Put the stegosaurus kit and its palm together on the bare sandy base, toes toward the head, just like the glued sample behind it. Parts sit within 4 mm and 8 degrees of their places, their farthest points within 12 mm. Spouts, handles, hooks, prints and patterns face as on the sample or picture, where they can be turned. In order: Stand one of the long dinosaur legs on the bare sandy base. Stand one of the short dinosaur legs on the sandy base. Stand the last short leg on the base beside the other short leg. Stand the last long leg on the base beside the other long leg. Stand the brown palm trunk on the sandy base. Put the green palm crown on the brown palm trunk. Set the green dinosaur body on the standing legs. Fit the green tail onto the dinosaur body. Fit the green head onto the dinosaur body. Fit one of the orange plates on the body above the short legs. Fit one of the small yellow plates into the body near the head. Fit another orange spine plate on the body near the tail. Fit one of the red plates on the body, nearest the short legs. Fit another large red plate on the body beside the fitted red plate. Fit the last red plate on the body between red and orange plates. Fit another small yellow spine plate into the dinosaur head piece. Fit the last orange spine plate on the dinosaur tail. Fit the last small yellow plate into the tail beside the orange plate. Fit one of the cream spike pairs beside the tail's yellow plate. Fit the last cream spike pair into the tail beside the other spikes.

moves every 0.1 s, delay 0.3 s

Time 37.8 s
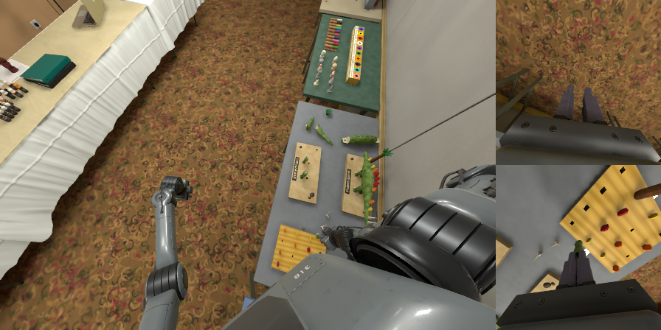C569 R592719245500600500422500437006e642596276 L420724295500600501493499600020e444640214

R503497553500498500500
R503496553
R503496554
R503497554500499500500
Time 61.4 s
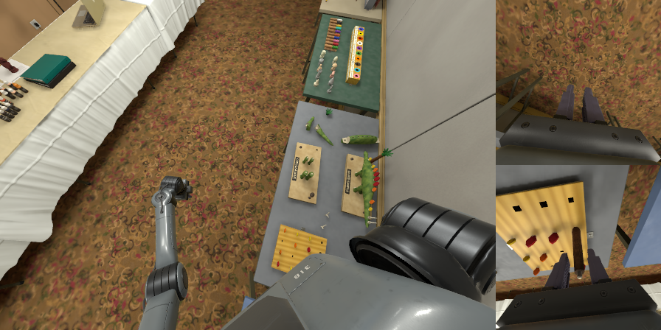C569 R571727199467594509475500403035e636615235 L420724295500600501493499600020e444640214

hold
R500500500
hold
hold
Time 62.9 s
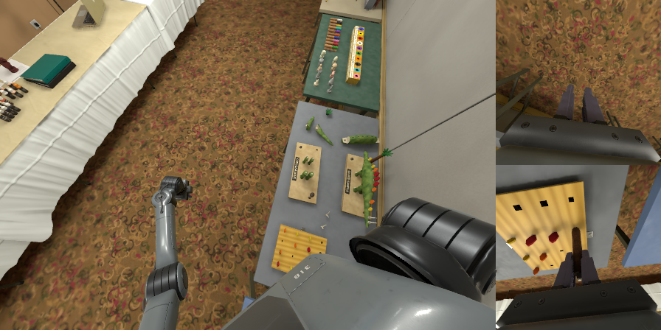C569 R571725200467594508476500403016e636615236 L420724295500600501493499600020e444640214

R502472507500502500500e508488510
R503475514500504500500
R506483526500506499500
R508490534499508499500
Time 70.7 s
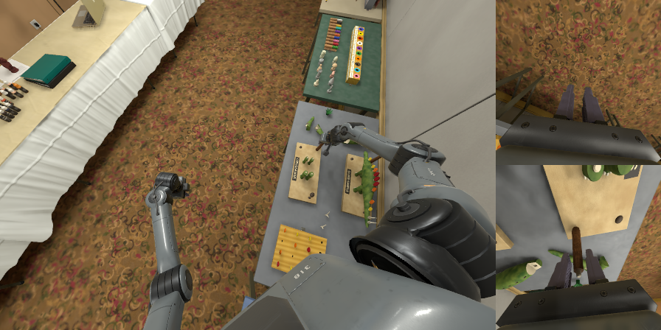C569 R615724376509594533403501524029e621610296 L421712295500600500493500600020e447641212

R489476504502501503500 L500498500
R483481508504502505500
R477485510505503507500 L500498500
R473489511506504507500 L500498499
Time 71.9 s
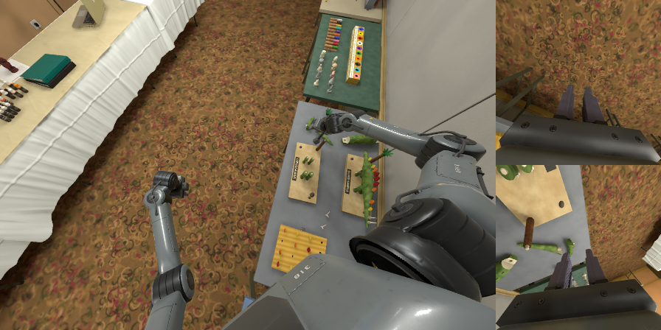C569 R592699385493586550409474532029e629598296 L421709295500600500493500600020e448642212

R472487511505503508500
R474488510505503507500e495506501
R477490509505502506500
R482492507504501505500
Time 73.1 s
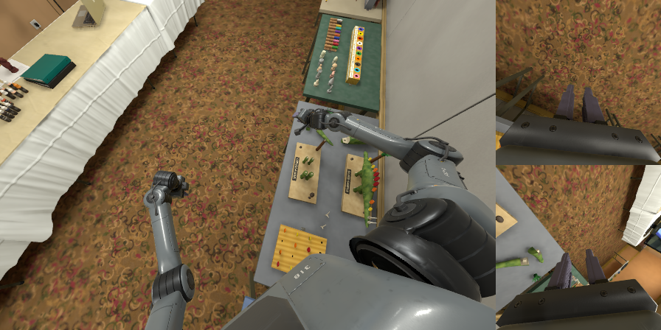C569 R567688395479574564421449533029e625605296 L421709295500600500493500600020e448642212

hold
B501497500
B504491500
R501500501 B509481500
B514470500
B519461500
B522454501
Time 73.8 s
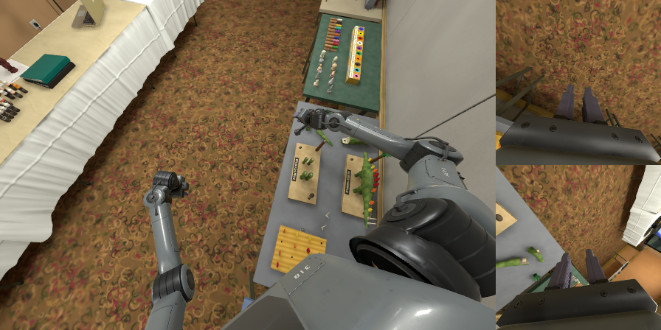C569 R568690396480574564421449534029e626607296 L422711296500600500493500600020e448643213

B525449501
B526445501
B527442500
B528442500
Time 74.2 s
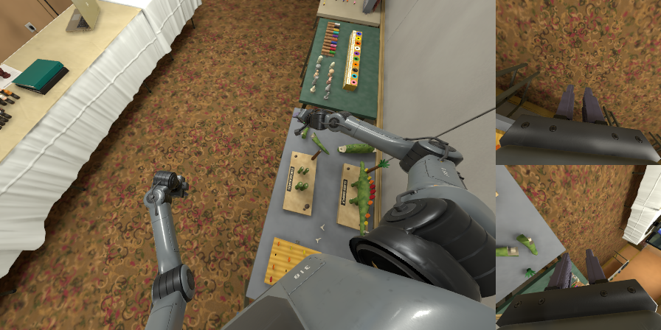C569 R568689397480574565421449534029e624606295 L421709298500600500493500600020e446642212

B528443500
B526446501
B523451501
B520457501
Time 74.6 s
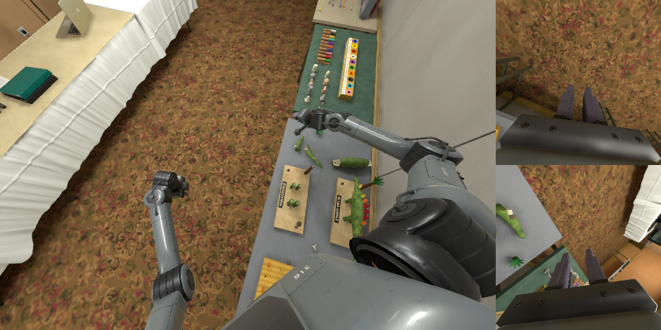C569 R567688397479574564421449533029e624606294 L422709296500600500492500600020e447642209

B517465500
B513473500
B508483500
L499500498 B503493500
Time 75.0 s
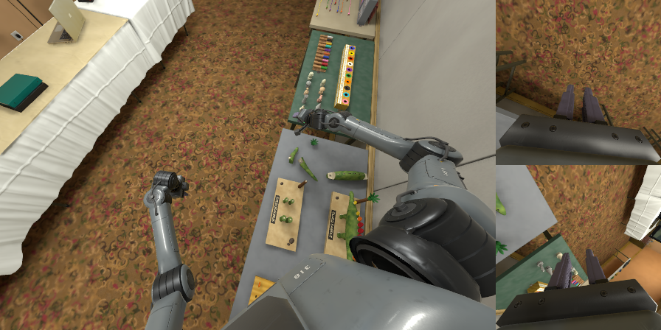C569 R569688397479574564421449533029e626606296 L423709297500600500493500600020e449642212

hold
hold
hold
hold
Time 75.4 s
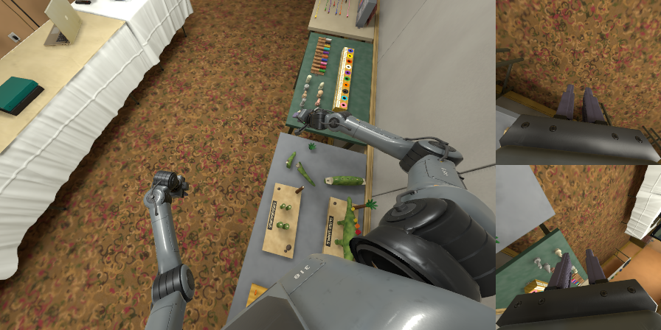C570 R571691390479574564420449532029e630609291 L426712288500600500492500600020e454645205

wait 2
R500501500 L500501500
R500506500e500506500 L500506500e500506500
R500512500e500513500 L500512500e500513500
R500519499e500518500 L500518499e500519500
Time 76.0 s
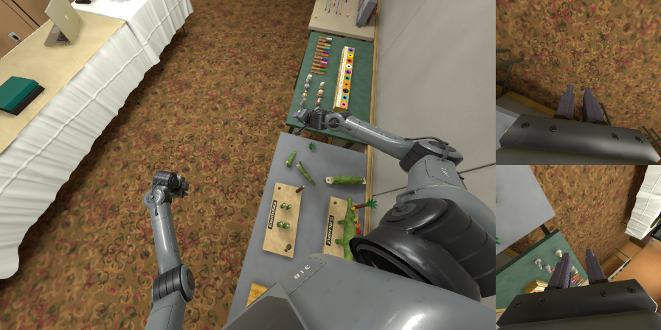C570 R571692390479574564420449532029e630609291 L426712288500600500492500600020e454645206

R500523500e499522500 L500523500e499520500
R500526500e498524499 L500527500e498520500
R500523500e499522500 L500523500e499520500
R500520500e500520500 L500520500e500520500
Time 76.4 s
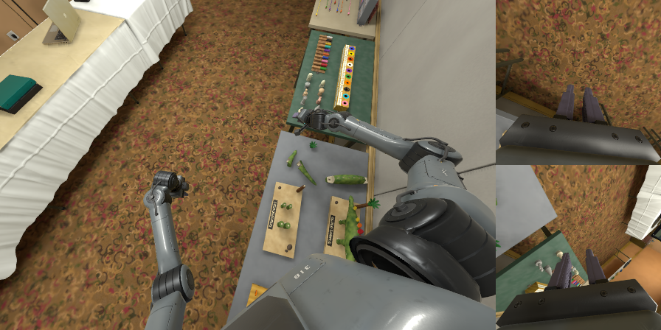C569 R567691394480574564421449534029e624608294 L420711295500600500494500600020e446644212

R500519501e500520500 L500519501e500520500
R500520500e500520500 L500520500e500520500
R499520499e500520500 L500519500e500520500
R500519500e501519500 L500519500e501520500
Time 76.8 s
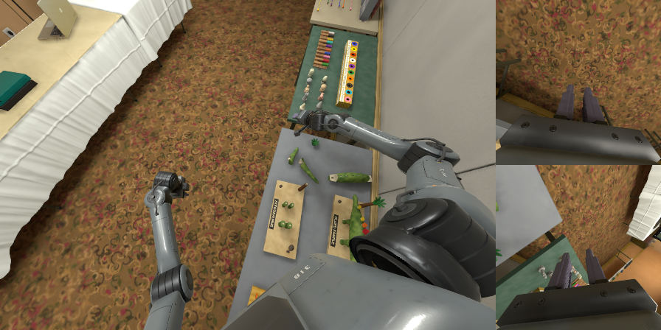C569 R567690395479574564421449533029e624607295 L421711295500600500493500600020e447642211

R500519500e500520500 L500519500e501520500
R500518500e500519500 L500519500e500520500
R500519500e500519500 L500519500e500520500
R500519500e501519500 L500519500e500520500
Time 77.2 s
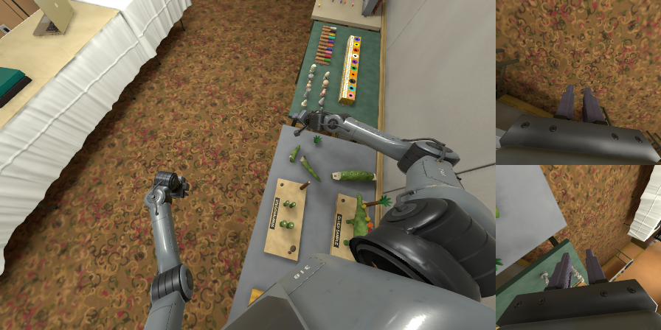C569 R568691395480574565421449534029e625608295 L421711297500600500494500600020e447642213

R500515500e502517501 L500515500e502521499
R500508500e502510501 L500508500e502514500
L500502500
hold
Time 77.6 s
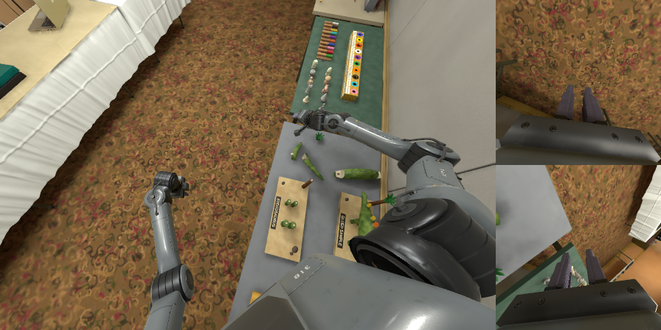C569 R567691394479574564421449533029e625608295 L421711294500600500493500600020e448643211

hold
hold
hold
R506502498499499498540
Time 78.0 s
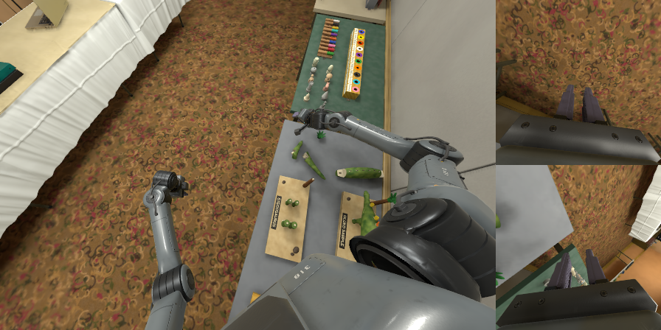C569 R567691399479574564421449533029e625608299 L420711299500600500493500600020e447645216

R512504496497498496540
R522508493495496492540
R531511490493495489540
R537512488492494487535
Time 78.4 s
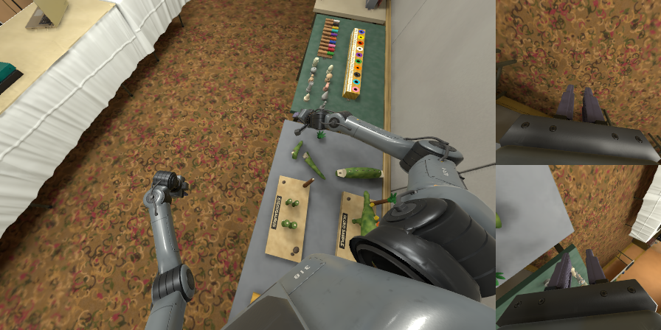C569 R567691398480574564420450533029e625608299 L420712299500600500493500600020e447645216

R539513488491493487500
R539513488491492487500
R538513487491492487500
R536513488491493488500
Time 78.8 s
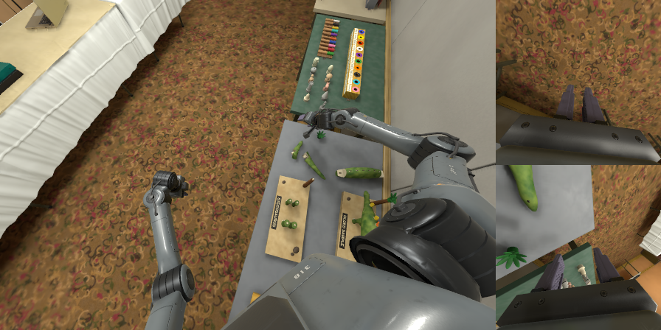C569 R580696394488583555411466531064e627603300 L420712299500600500493500600020e447645216

R533512489491494490500
R527510491492495492500
R520509493494496494500
R513509495497497496500
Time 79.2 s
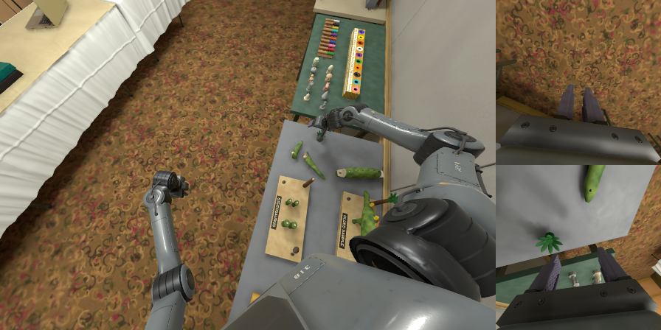C569 R597701389499591542404488523070e628600302 L420712299500600500493500600020e447645216

R507508498498499497500
R502506499
R500505500
hold
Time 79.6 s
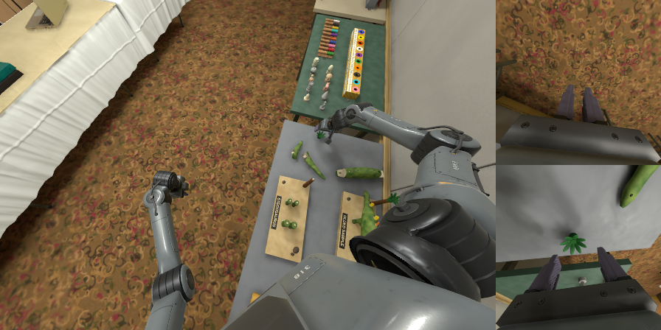C569 R606705386505594534401499517070e627601303 L420712299500600500493500600020e447645216

R500502500
hold
hold
hold
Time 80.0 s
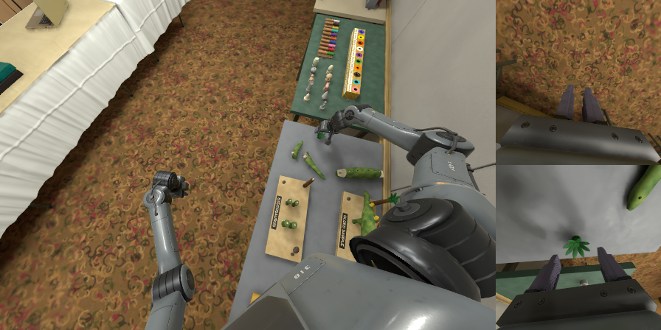C569 R607708386506594533402500517070e626602303 L420712299500600500493500600020e447645216

hold
hold
hold
R499500500
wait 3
R500502500
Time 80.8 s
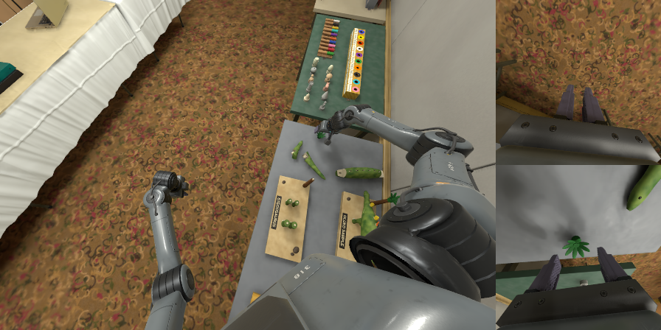C569 R607708386506594533402500517070e626603303 L420712299500600500493500600020e447645216

R500505500
R501510500
R501513500
R501513500
R500511500
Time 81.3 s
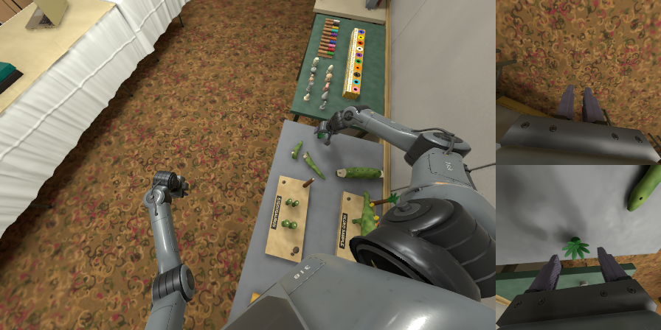C569 R607710386506594533402500517070e625604303 L420712299500600500493500600020e447645216

R501508501501500500500
R500505501
hold
hold
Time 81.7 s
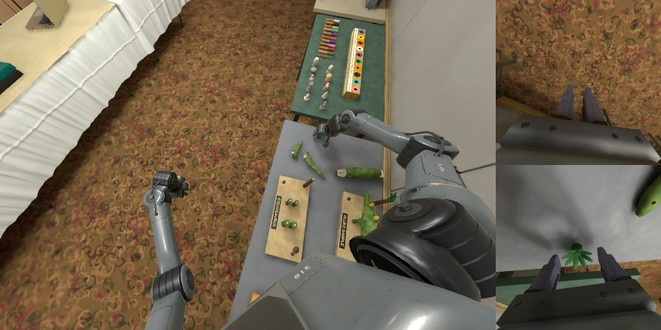C569 R607715386506594533402500517070e623607303 L420712299500600500493500600020e447645216

R501499500500500500460
R501500500500500500460
R500500500500500500460
hold
hold
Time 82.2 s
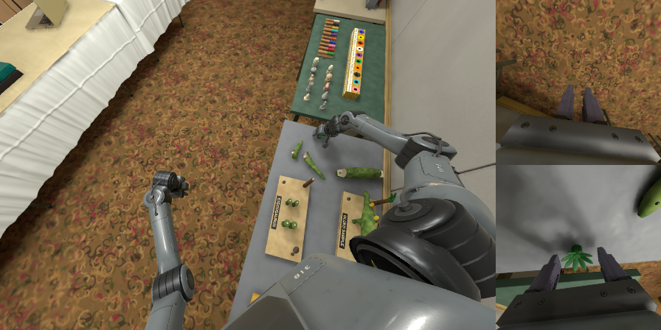C569 R607716386506594534402500517070e622608303 L420712299500600500493500600020e447645216

hold
hold
hold
R500500500500500500460
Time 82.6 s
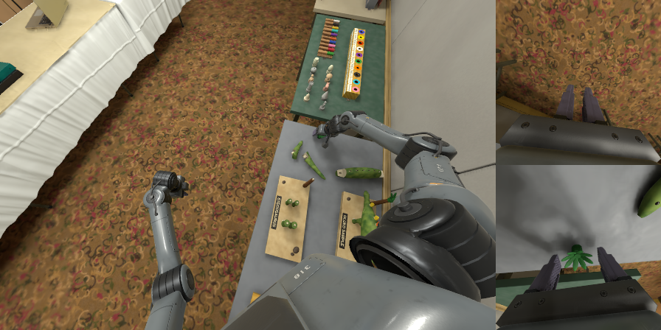C569 R607716386506594534402500517070e622608303 L420712299500600500493500600020e447645216

R500500500500500500490
R500500500500500500490
R500500500500500500490
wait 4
R500497500
R500493500
R500488500500499500500
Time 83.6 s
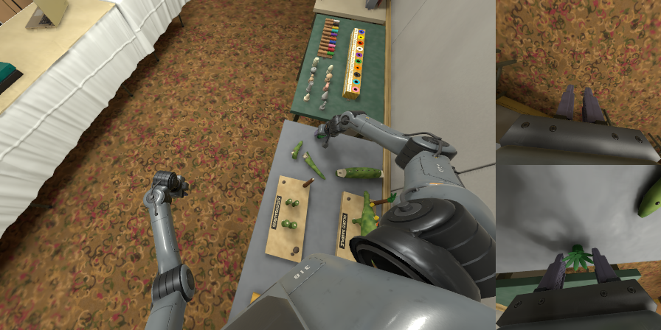C569 R607716386506594534402500517051e622608303 L420712299500600500493500600020e447645216

R499484499
R499484496499496499500
R497486492498492499500
R495488488497489499500
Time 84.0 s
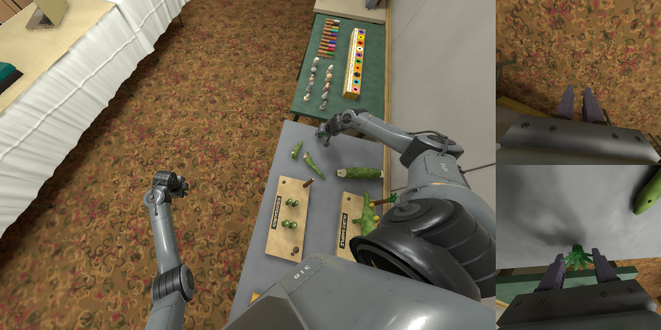C569 R607712386506594534401500517051e624606302 L420712299500600500493500600020e447645216

R493490485496486498500
R492492483495483497500
R492493481495482497500
R491493481496482498500
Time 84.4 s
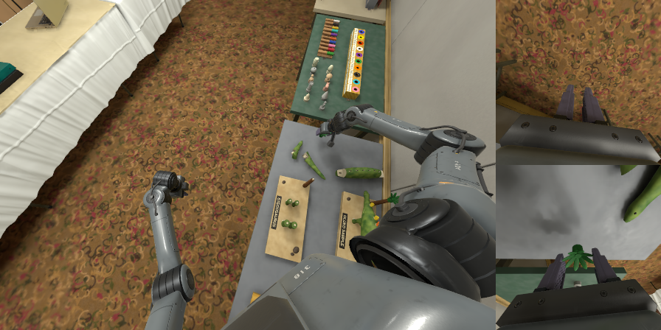C569 R605706382503595532400502503051e628599302 L420712299500600500493500600020e447645216

R492493482496482498500
R492493482495482498500
R492493481495482497500
R492494481495482497500
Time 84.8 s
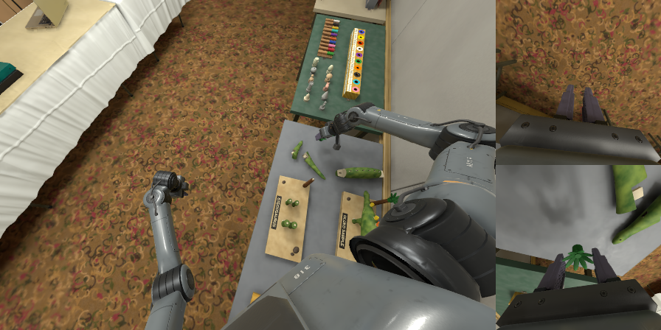C569 R602702373499597526403506476051e631592302 L420712299500600500493500600020e447645216

R492494481496482498500
R492493482496483498500
R493492481496483498500
R492491481496482499500
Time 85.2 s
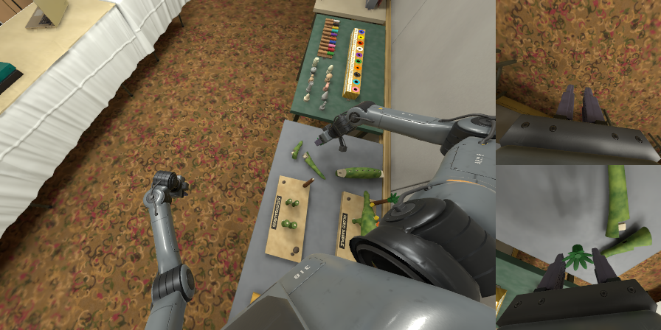C569 R598699365497598518414507449051e633587302 L420712299500600500493500600020e447645216

R492491482497482500500
R491491482497482501500
R491491482497482501500
R492491482497482501500
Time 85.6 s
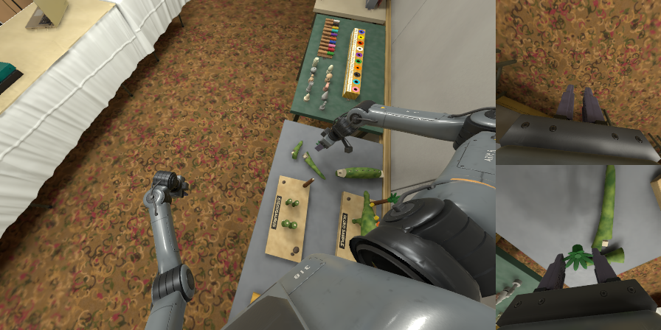C569 R595696357495599512431505428051e634581303 L420712299500600500493500600020e447645216

R492491482497481502500
R492490481497481502500
R492490481497482501500
R492491482497482501500
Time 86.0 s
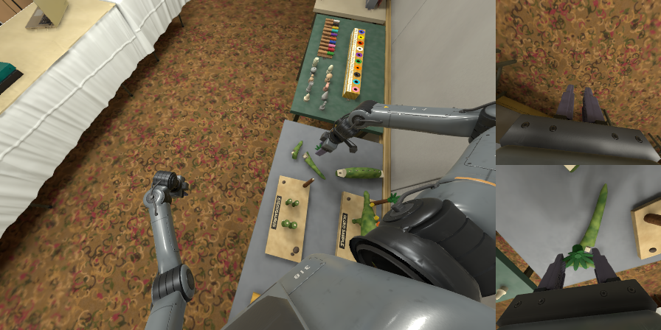C569 R591692349491599506454501411051e634574303 L420712299500600500493500600020e447645216

R492491482497482501500
R492490481497482501500
R492490482497482502500
R492491482498482503500
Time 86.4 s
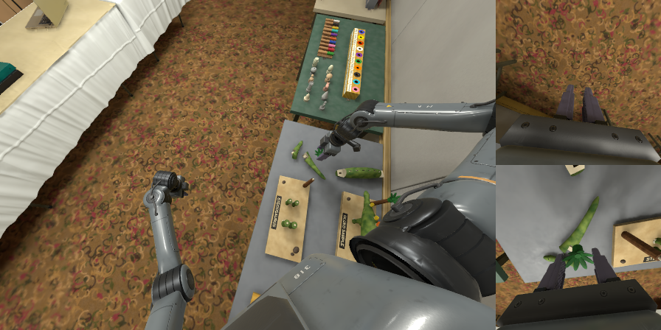C569 R587687340489599499481496402051e634568303 L420712299500600500493500600020e447645216

R492490481499482503500
R492490481499482504500
R492491482498482505500e499489499
R492491482498483505500e500491498
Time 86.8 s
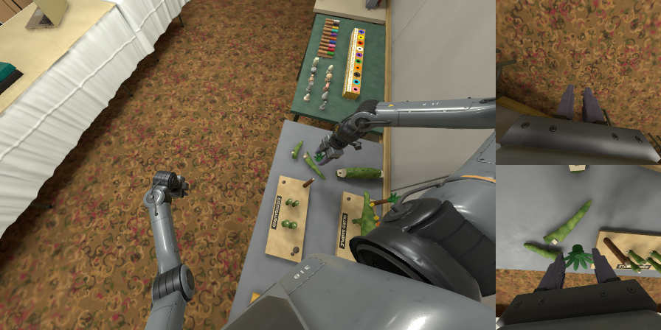C569 R584683332487599492509493401051e634563303 L420712299500600500493500600020e447645216

R492490482499483505500e501490497
R492490481499482505500e500489498
R491490481499482505500e497491500
R491490482499482505500
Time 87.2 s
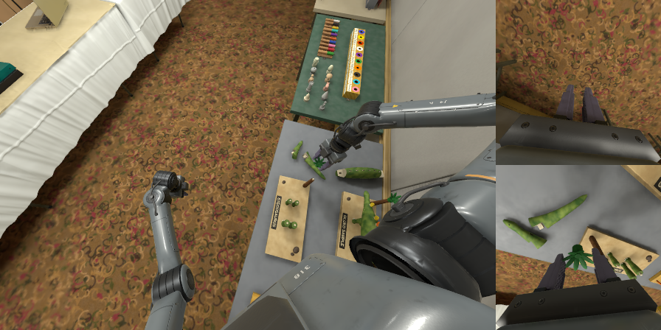C569 R580679324483598486536493407051e634557303 L420712299500600500493500600020e447645216

R493490482499482505500
R493491482498483505500
R493493483498484505500
R494495486499487504500
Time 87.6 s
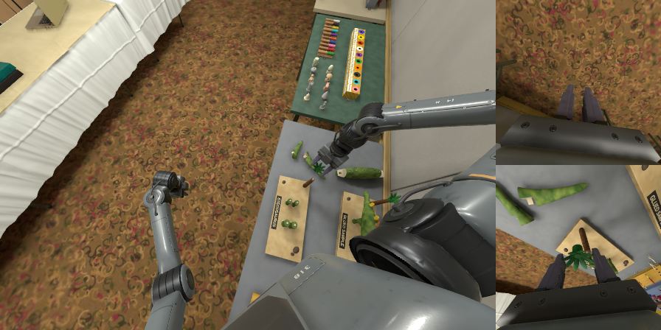C569 R576674316480596480561496421051e633553302 L420712299500600500493500600020e447645216

R496498489499490503500
R497503493499493502500
R498507496500496501500
R499508498
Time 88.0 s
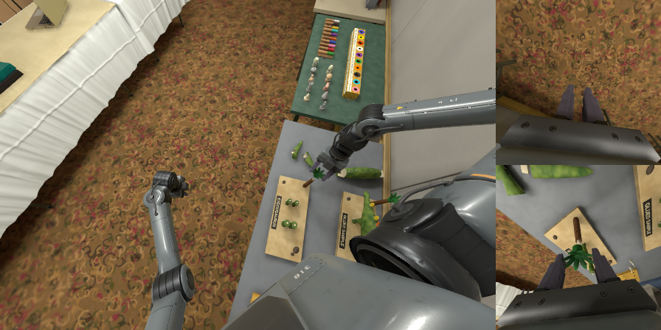C569 R574671309480594473577499436051e633551302 L420712299500600500493500600020e447645216

R500507499
R500505500
R500503500
hold
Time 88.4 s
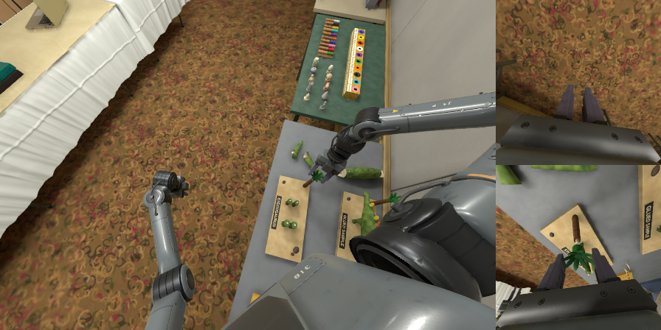C569 R573674307480594472581500441051e633554303 L420712299500600500493500600020e447645216

hold
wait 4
R501502500
R502504500
R501504500
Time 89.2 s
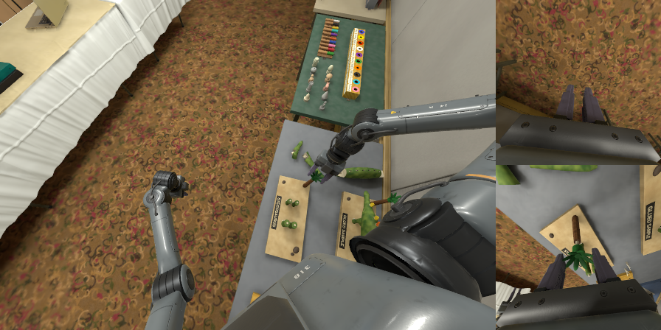C569 R573675307480594472580500441051e633556303 L420712299500600500493500600020e447645216

R500504500
R500504500
R500504499
R500504499
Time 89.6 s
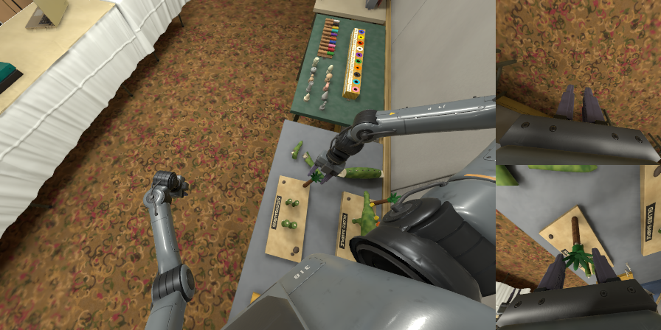C569 R573677307480594472580500441051e633556303 L420712299500600500493500600020e447645216

R501504499
R500503499
R500502499
hold
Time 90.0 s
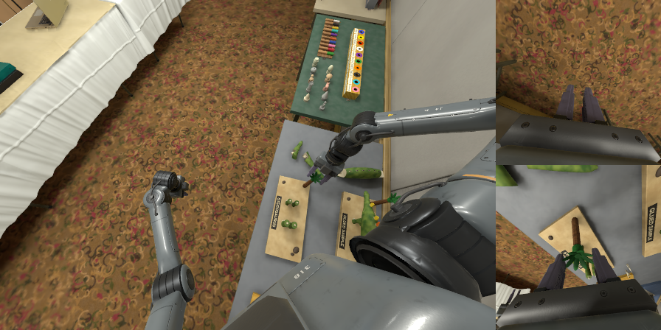C569 R574678307480594472580500441051e633558303 L420712299500600500493500600020e447645216

hold
R500503499
R500504499
R500504499
R500504499
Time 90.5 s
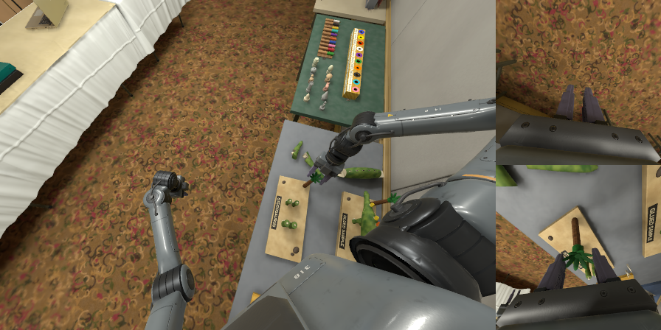C569 R574679307480594472580500441051e633559303 L420712299500600500493500600020e447645216

R500504499
R501504499
hold
L500500499
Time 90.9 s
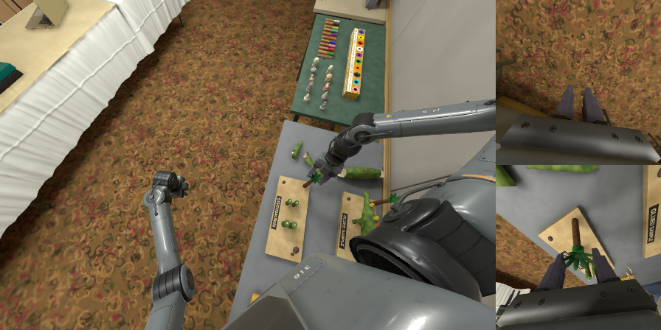C569 R574680307479594472580500441051e634560303 L420712299500600500493500600020e447645216

hold
hold
R500503498
R500502499500500500513
R500501499
R500500500
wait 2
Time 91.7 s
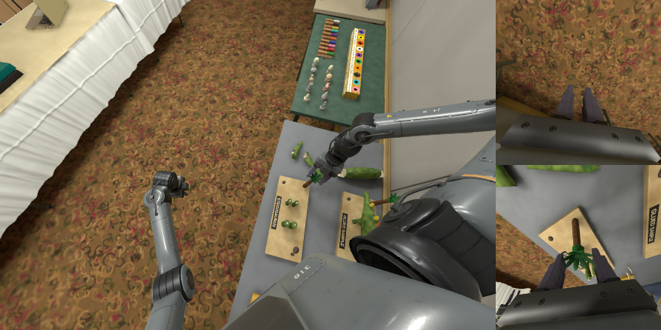C569 R574680307479594472581500441051e634559303 L420712299500600500493500600020e447645216

R500497500
R500493500
R500487500
R500482500500500500510
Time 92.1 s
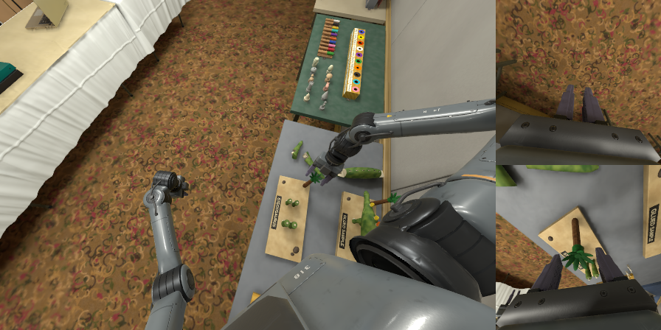C569 R574680307479594472580500441064e634559303 L420712299500600500493500600020e447645216

R500480500
R500480500500499500500
R502482501500498500500
R505486501501496500500
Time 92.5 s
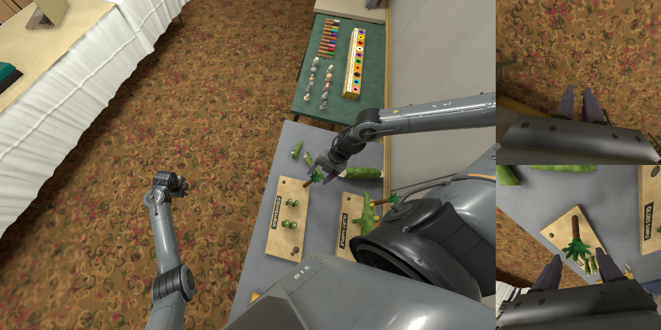C569 R574673307479594472580500441064e633553303 L420712299500600500493500600020e447645216

R509491502502493500500
R513496502502490500500
R517502503503486500500
R520506504503484500500
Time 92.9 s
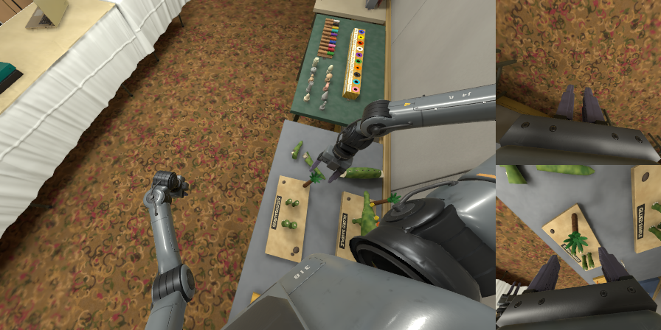C569 R575666307481594473583501445074e632545301 L420712299500600500493500600020e447645216

R521508505504483500500
R522509506505482500500
R522509505504482500500
R522508505504482499500
